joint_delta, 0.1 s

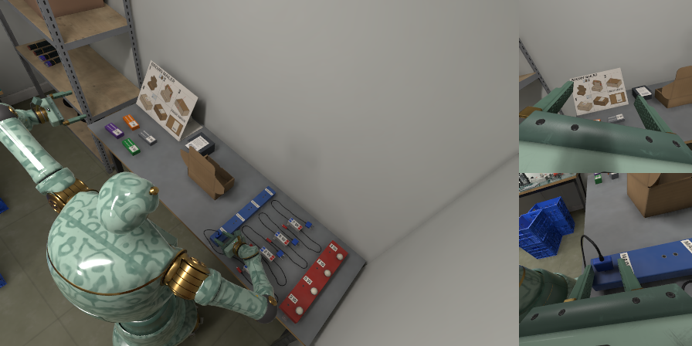R joints 30 58 -67 97 -59 37 -106, 378 -165 47, 18 85 -49, 98 -20 1, 44. L joints -4 125 -62 87 51 91 169, 391 631 404, 95 -29 -7, -30 -86 -41, 110. Torso joints 387. Base. Camera -157 -426 1394, 58 18 -80, 49 -85 17

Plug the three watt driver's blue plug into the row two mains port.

R499515505512504504499500 B500500500
